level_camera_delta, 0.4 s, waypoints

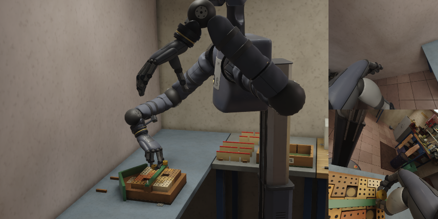R -66 660 1693, 0 100 0, 69 0 -72, 19, tips 15 29 124, 25 61 125, 7 64 125, -10 43 56, -22 41 51. L -11 229 1145, 0 100 0, 100 0 6, 96, tips 15 12 123, 21 -106 124, 4 -106 125, -13 -107 122, -28 -104 102. Base. Camera 797, -1 24 97, 100 4 0

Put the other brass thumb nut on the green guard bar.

R472517449499505501486t502517495i498491497m500491497r500500499l501499501 L500501500 B500500500
